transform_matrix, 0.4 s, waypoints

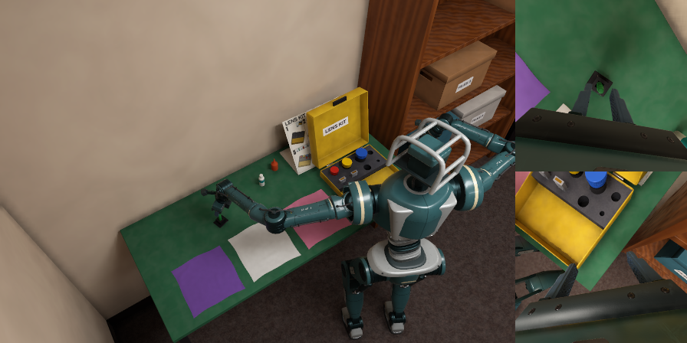R 445 -194 176, 12 42 -90, 96 -27 0, 90. L 282 783 97, 13 25 -96, 89 -46 0, 34. Base. Camera -903 611 1764, 64 -2 -77, -11 -99 -7
right matrix: 0.243 0.962 0.123 0.445 0.866 -0.272 0.419 -0.194 0.437 0.005 -0.900 0.176; gripper: 0.090
left matrix: 0.441 0.889 0.125 0.282 0.852 -0.458 0.252 0.783 0.281 -0.004 -0.960 0.097; gripper: 0.034
base: 0.000 0.000 0.000

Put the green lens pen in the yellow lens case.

right matrix: 0.243 0.962 0.122 0.445 0.866 -0.272 0.419 -0.194 0.437 0.004 -0.900 0.176
left matrix: 0.441 0.889 0.127 0.283 0.852 -0.458 0.253 0.790 0.283 -0.003 -0.959 0.078
